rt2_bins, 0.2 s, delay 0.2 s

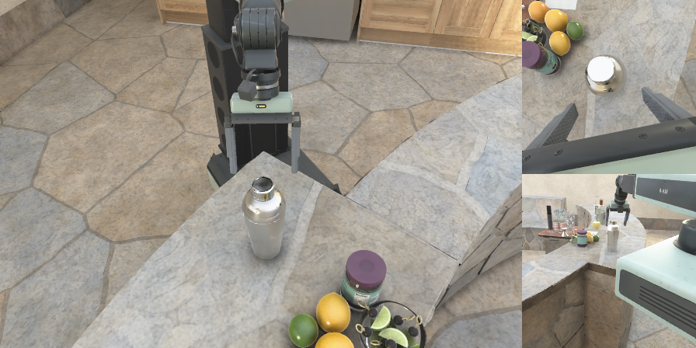R 699 -383 206, 29 -17 -94, -51 -86 0, 110. Camera 1205 -631 762, -63 30 -72, 47 88 -5

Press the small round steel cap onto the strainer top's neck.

0 114 136 128 128 128 128 1
